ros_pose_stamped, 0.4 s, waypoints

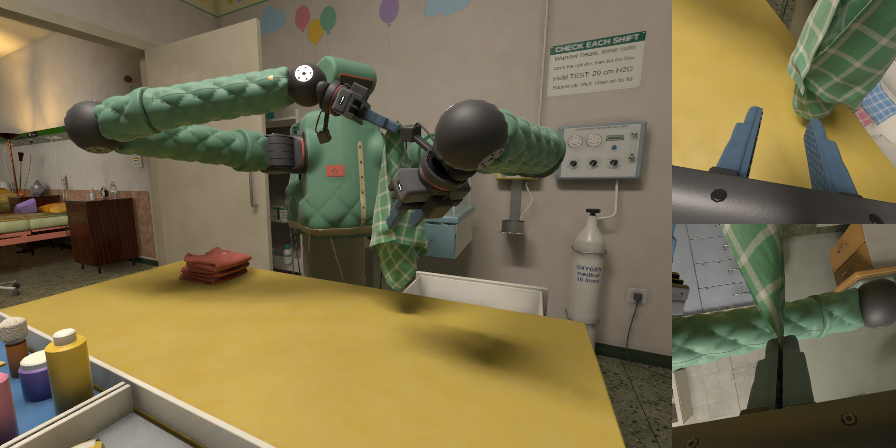R 651 -29 1226, 40 79 -47, -89 45 0, 2. L 768 -55 1051, -77 -9 -63, -13 99 1, 37. Base. Camera 1330 -298 1143, -97 20 -16, 21 98 -2
right_pose: {position: {x: 0.6507, y: -0.0286, z: 1.2264}, orientation: {x: -0.449, y: 0.730, z: 0.272, w: 0.438}}
right_gripper: {position: 0.0018}
left_pose: {position: {x: 0.7684, y: -0.0546, z: 1.0514}, orientation: {x: 0.059, y: -0.901, z: 0.025, w: 0.430}}
left_gripper: {position: 0.0368}
base: {forward: 0.0000, left: 0.0000, turn_left: 0.000}

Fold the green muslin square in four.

right_pose: {position: {x: 0.6500, y: -0.0252, z: 1.2259}, orientation: {x: -0.458, y: 0.724, z: 0.279, w: 0.434}}
right_gripper: {position: 0.0000}
left_pose: {position: {x: 0.7629, y: -0.0580, z: 1.0553}, orientation: {x: 0.042, y: -0.906, z: 0.018, w: 0.420}}
base: {forward: 0.0000, left: 0.0001, turn_left: 0.000}
